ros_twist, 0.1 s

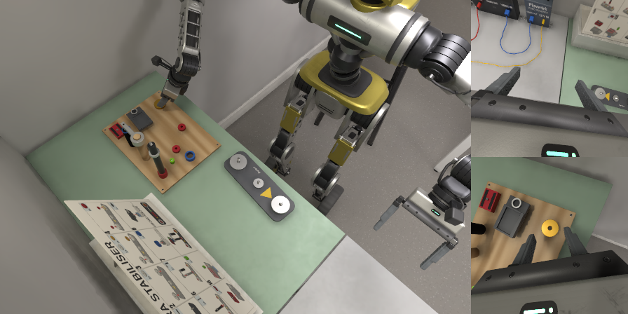R 392 -461 53, 25 -45 -85, -88 -48 -1, 56. L 428 383 245, 69 -6 -72, -10 -99 -1, 110. Base. Camera 824 224 1004, -38 -31 -87, -64 77 1

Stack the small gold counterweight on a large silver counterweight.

right_twist: {linear: {x: 0.006, y: -0.009, z: -0.015}, angular: {x: 0.00, y: 0.00, z: 0.00}}
right_gripper: {position: 0.056}
left_twist: {linear: {x: 0.000, y: 0.000, z: 0.000}, angular: {x: 0.00, y: 0.00, z: 0.00}}
left_gripper: {position: 0.110}
cmd_vel: {linear: {x: 0.000, y: 0.000}, angular: {z: 0.00}}
